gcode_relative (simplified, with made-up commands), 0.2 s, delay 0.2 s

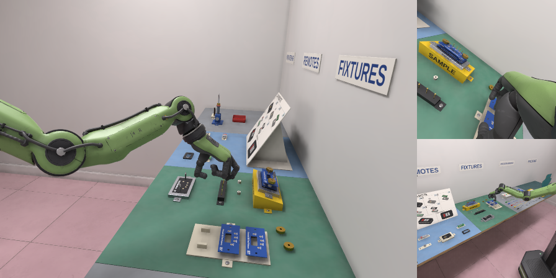R 613 -514 123, -1 0 -100, 52 -85 0, 30, tips 16 16 107, 16 79 108, 6 44 74, -10 40 66. Base. Camera 34 -904 475, 77 56 -31, 60 -80 4

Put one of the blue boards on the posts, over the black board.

G91 G1 X0.1 Y-0.5 Z0.3
M100 (base) 9.8 -0.3 -3.9
